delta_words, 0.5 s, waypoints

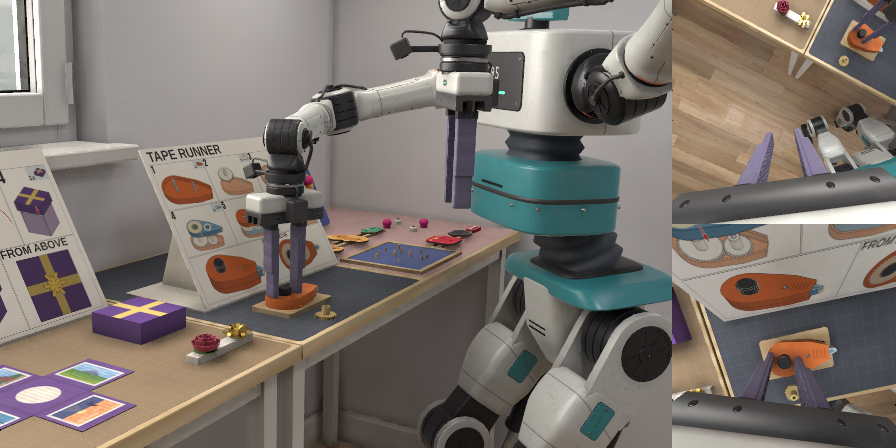R -81 385 1363, 0 100 0, 78 0 62, 38. L 168 176 1096, 0 100 0, -8 0 100, 38. Base. Camera 423, 0 19 98, 100 -2 0

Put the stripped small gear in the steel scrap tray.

R right 10 up 26 near 5 ccw 5 close 10 L right 0 B500500500
